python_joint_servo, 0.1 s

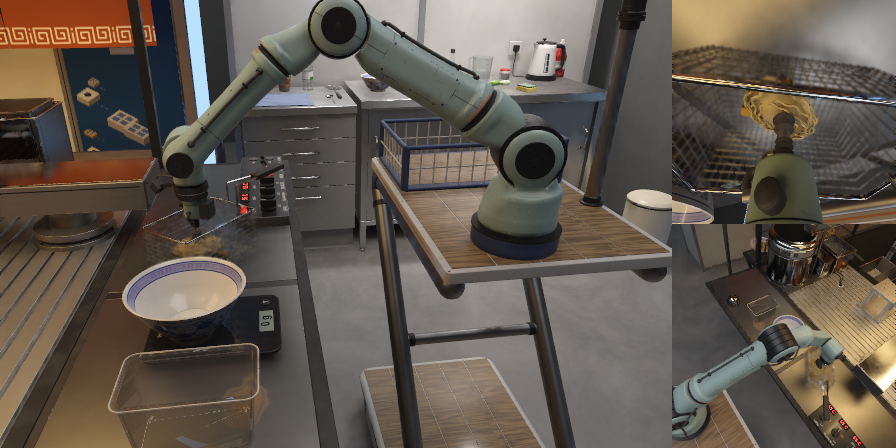R joints 103 53 11 81 -11 46 -159, 121 -703 54, 0 0 -100, -94 34 -1, 40. Camera 1146 -545 547, -90 12 -42, 14 99 -1
arm.servo_j([1.797, 0.927, 0.185, 1.419, -0.196, 0.810, -2.771])
arm.gripper.move(0.040)

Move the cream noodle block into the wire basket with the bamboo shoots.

pass
